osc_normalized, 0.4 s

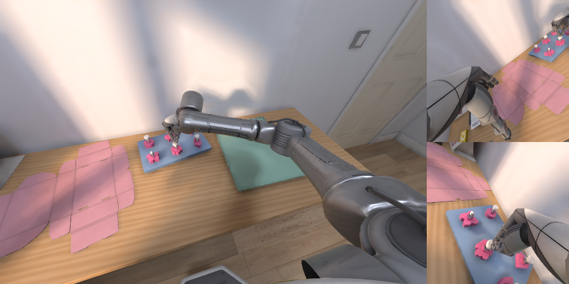R 685 15 98, 0 0 -100, 73 69 0, 0, tips 17 43 135, 18 56 136, 7 47 74, -11 45 66. L 380 500 325, 0 0 -100, -100 0 0, 104, tips 9 10 133, 25 -112 135, 7 -113 135, -11 -113 131. Base. Head -15 44. Camera 133 -19 595, 69 -18 -70, -26 -97 0

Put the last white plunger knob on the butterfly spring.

[0.039, -0.129, 0.079, -0.006, -0.010, -0.160, 0.88, -0.018, -0.106, 0.009, -0.010, 0.119, 0.013, 0.000, -0.006, 0.024, -0.003, -0.010, 0.027, 0.000, 0.000, 0.000, 0.000, 0.000, 0.000, -1.00, 0.000, 0.000, 0.000, 0.000, 0.000, 0.000, 0.000, 0.000, 0.000, 0.000, 0.000, 0.000, 0.000, 0.000, 0.000, 0.000, 0.000]
